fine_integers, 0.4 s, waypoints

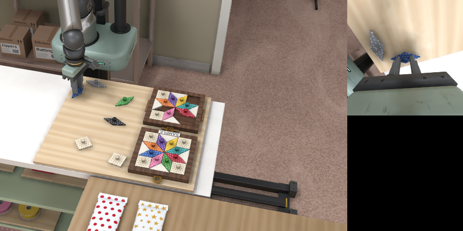R 348 90 39, 0 0 -100, 97 -24 0, 25. Camera 1719 621 1265, -73 -8 -68, -17 98 7
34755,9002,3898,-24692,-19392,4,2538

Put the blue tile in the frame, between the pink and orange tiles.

34739,9104,4799,-24858,-19177,5,0
